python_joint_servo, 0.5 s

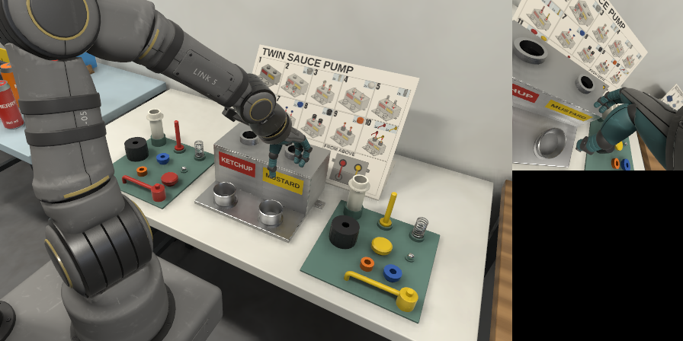R joints -73 17 -86 129 32 16 -13, 457 -72 145, -1 0 -100, 92 -39 -1, 60, tips 12 3 105, 21 76 106, 5 76 105. Torso joints 536. Base. Camera -136 -322 616, 70 38 -60, 49 -87 2
arm.servo_j([-1.267, 0.303, -1.496, 2.253, 0.552, 0.273, -0.221])
arm.gripper.move(0.060)
arm.move_thumb(0.012, 0.003, 0.105)
arm.move_index(0.021, 0.076, 0.106)
arm.move_middle(0.005, 0.076, 0.105)
torso.move(0.536)
base.move(0.000, 0.000, 0.000)

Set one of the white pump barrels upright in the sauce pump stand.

arm.servo_j([-0.225, 0.455, -0.814, 1.858, 1.117, 0.574, -1.183])
arm.gripper.move(0.061)
arm.move_thumb(0.012, 0.002, 0.105)
arm.move_index(0.020, 0.076, 0.106)
